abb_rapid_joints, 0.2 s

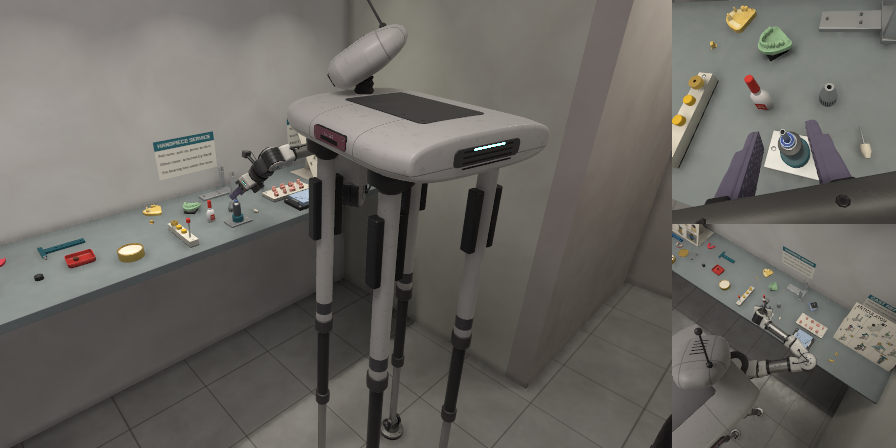R joints 46 98 -84 142 56 -68 -107, 640 219 968, 59 41 -69, 55 -83 -2, 42. Torso joints 601. Base. Camera -812 691 1595, 76 -47 -45, -52 -85 1
MoveAbsJ [46.4,98.1,-84.4,142.4,56.1,-67.7,-107.1], vmax, fine, tool0;
g_MoveTo 41.8;
Set_torso [601.4];
Set_base [0.0,0.0,0.0];

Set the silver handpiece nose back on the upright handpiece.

MoveAbsJ [45.9,101.0,-79.0,139.1,67.9,-70.0,-108.7], vmax, fine, tool0;
Set_base [0.0,-0.2,0.0];
